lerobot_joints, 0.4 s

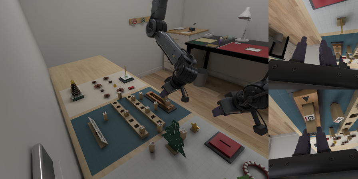R joints 17 1 -89 69 40 -110 131, 240 -36 74, 0 -59 -81, 100 -1 0, 19. L joints -2 53 -38 98 -68 -9 -17, 196 236 109, -28 -50 -82, 87 -50 1, 33. Torso joints 787. Base. Camera 697 416 505, -44 -73 -52, -83 55 -7
{"right_j1.pos": 16.9, "right_j2.pos": 0.8, "right_j3.pos": -88.5, "right_j4.pos": 69.1, "right_j5.pos": 40.0, "right_j6.pos": -110.4, "right_j7.pos": 130.7, "right_grip.pos": 20, "left_j1.pos": -1.6, "left_j2.pos": 52.5, "left_j3.pos": -38.4, "left_j4.pos": 98.0, "left_j5.pos": -67.7, "left_j6.pos": -9.1, "left_j7.pos": -17.1, "left_grip.pos": 35, "t1.pos": 786.6, "forward.pos": 0.0, "left.pos": 0.0, "turn_left.pos": 0.0}

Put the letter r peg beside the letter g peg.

{"right_j1.pos": 16.2, "right_j2.pos": -0.5, "right_j3.pos": -87.8, "right_j4.pos": 66.3, "right_j5.pos": 39.5, "right_j6.pos": -108.4, "right_j7.pos": 130.4, "right_grip.pos": 0, "left_j1.pos": -1.6, "left_j2.pos": 52.6, "left_j3.pos": -38.4, "left_j4.pos": 98.0, "left_j5.pos": -67.7, "left_j6.pos": -9.1, "left_j7.pos": -17.1, "left_grip.pos": 35, "t1.pos": 786.5, "forward.pos": 0.0, "left.pos": 0.0, "turn_left.pos": 0.0}
